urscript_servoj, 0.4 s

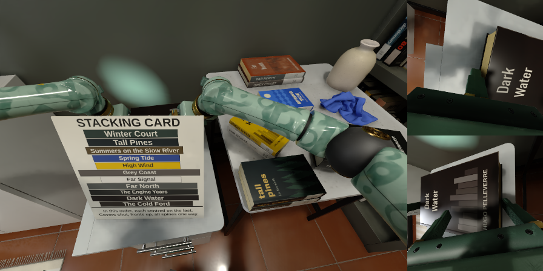R joints 87 4 -82 75 81 -65 65, 610 132 764, 28 52 -81, 46 -81 -36, 110. L joints 104 66 -106 106 94 -66 79, 563 339 734, 28 -10 -96, 26 -95 17, 0. Torso joints 166. Base. Head 9 52. Camera 225 12 1190, 61 9 -78, 15 -99 0
servoj([1.5239, 0.0716, -1.4262, 1.3100, 1.4117, -1.1332, 1.1352]) # right
rq_move(0) # right
servoj([1.8179, 1.1515, -1.8491, 1.8414, 1.6397, -1.1559, 1.3730]) # left
rq_move(255) # left
set_torso([0.166])
set_base([0.000, 0.000, 0.0000])
set_head([0.1500, 0.9002])

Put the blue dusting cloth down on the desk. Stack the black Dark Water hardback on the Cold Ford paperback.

servoj([1.4995, 0.0645, -1.4172, 1.3054, 1.4118, -1.0871, 1.0874]) # right
servoj([1.8015, 1.1439, -1.8408, 1.8421, 1.6317, -1.1131, 1.3639]) # left
set_base([0.000, 0.000, -0.0001])
